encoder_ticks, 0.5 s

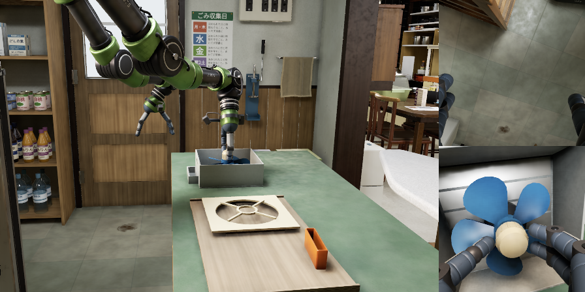R joints -35 41 42 -18 -105 -39, 574 104 87, 6 18 -98, 28 94 19, 39, tips 0 -29 146, 12 27 147, -12 28 147. L joints 41 32 52 -27 -114 -45, 442 594 68, 0 0 -100, -100 0 0, 126, tips 0 75 145, 12 -74 147, -12 -74 147. Torso joints 719. Base. Camera 65 -1089 427, 36 90 -24, 93 -37 2
1650,2511,2527,1840,850,1600,39,0,-29,146,12,27,147,-12,28,147,2512,2413,2644,1737,749,1531,126,0,75,145,12,-74,147,-12,-74,147,719,0,0,2048

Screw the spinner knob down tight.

1649,2511,2528,1844,847,1617,29,0,-24,146,12,22,147,-12,23,147,2512,2413,2644,1737,749,1531,126,0,75,145,12,-74,147,-12,-74,147,719,0,0,2048
